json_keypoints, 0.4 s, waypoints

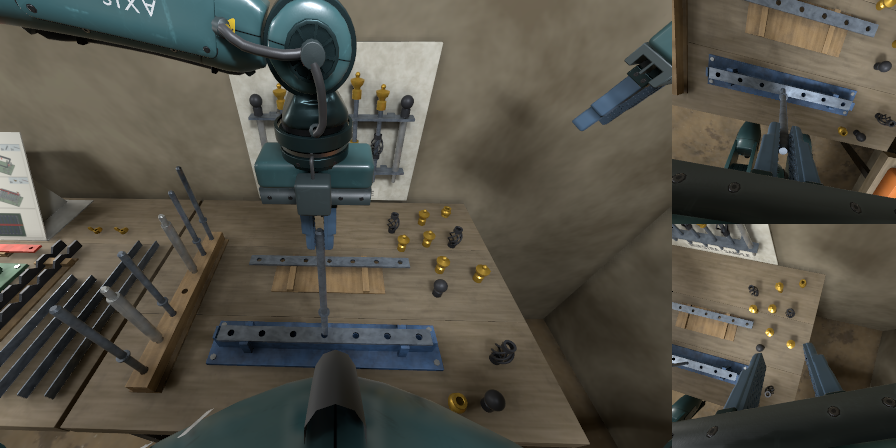R 491 -377 419, 38 18 -91, 42 -91 0, 44. L 344 20 321, 1 0 -100, -2 -100 0, 11. Base. Head 0 43. Camera 112 0 564, 73 0 -69, 0 -100 0
{"right": {"points": [445.8, -397.9, 528.1, 477.4, -347.9, 419.0, 504.2, -405.9, 418.8]}, "left": {"points": [343.2, 19.6, 441.2, 343.6, 4.2, 321.2, 344.2, 35.7, 321.3]}, "base": [0.0, 0.0, 0.000], "head": [-0.002, 0.755]}

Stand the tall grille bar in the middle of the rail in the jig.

{"right": {"points": [445.6, -398.1, 528.2, 477.2, -348.0, 419.0, 504.0, -406.0, 418.9]}, "left": {"points": [342.7, 20.2, 438.0, 343.3, 10.6, 317.9, 343.6, 30.6, 318.0]}, "base": [-0.2, 0.0, 0.000]}
